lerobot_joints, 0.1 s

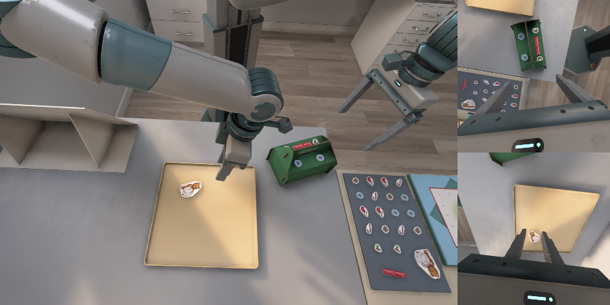R joints 96 50 -118 118 -101 82 10, 506 -333 130, -3 -24 -97, 87 -49 9, 41. L joints 77 27 -81 105 84 -87 -23, 566 42 187, -3 -17 -99, -99 16 0, 120. Torso joints 770. Base. Camera 726 -437 644, -43 24 -87, 42 91 4
{"right_j1.pos": 96.4, "right_j2.pos": 49.9, "right_j3.pos": -117.6, "right_j4.pos": 118.3, "right_j5.pos": -100.8, "right_j6.pos": 81.6, "right_j7.pos": 9.6, "right_grip.pos": 32, "left_j1.pos": 77.4, "left_j2.pos": 27.0, "left_j3.pos": -80.7, "left_j4.pos": 104.8, "left_j5.pos": 83.6, "left_j6.pos": -87.1, "left_j7.pos": -22.8, "left_grip.pos": 93, "t1.pos": 770.0, "forward.pos": 0.0, "left.pos": 0.0, "turn_left.pos": 0.0}

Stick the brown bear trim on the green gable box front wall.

{"right_j1.pos": 94.0, "right_j2.pos": 54.3, "right_j3.pos": -123.5, "right_j4.pos": 117.0, "right_j5.pos": -108.0, "right_j6.pos": 78.8, "right_j7.pos": -7.2, "right_grip.pos": 38, "left_j1.pos": 79.4, "left_j2.pos": 17.4, "left_j3.pos": -85.6, "left_j4.pos": 101.3, "left_j5.pos": 80.4, "left_j6.pos": -91.3, "left_j7.pos": -16.0, "left_grip.pos": 96, "t1.pos": 768.1, "forward.pos": 0.0, "left.pos": -0.1, "turn_left.pos": 0.0}
